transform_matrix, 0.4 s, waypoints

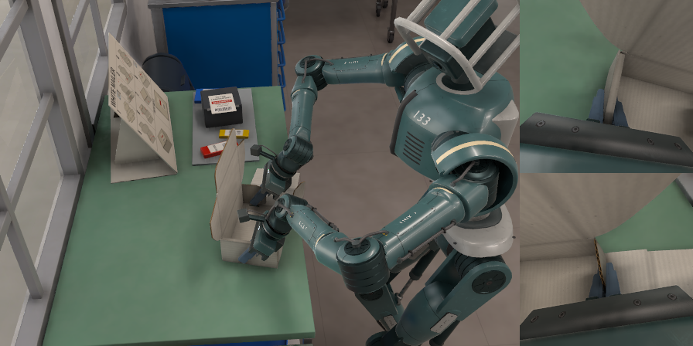R 490 -100 870, 55 -7 -83, -13 -99 0, 2. L 525 113 878, 55 -14 -82, -23 -97 1, 10. Base. Camera 500 1213 2044, -1 -77 -64, -100 5 -3
right matrix: 0.824 -0.128 0.552 0.490 -0.106 -0.992 -0.072 -0.100 0.557 0.001 -0.831 0.870; gripper: 0.002
left matrix: 0.803 -0.228 0.550 0.525 -0.183 -0.974 -0.136 0.113 0.567 0.009 -0.824 0.878; gripper: 0.010
base: 0.000 0.000 0.000

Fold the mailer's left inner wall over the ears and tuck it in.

right matrix: 0.794 -0.101 0.599 0.481 -0.229 -0.963 0.142 -0.077 0.563 -0.250 -0.788 0.887; gripper: 0.031
left matrix: 0.803 -0.212 0.557 0.527 -0.173 -0.977 -0.122 0.112 0.570 0.001 -0.821 0.868; gripper: 0.007
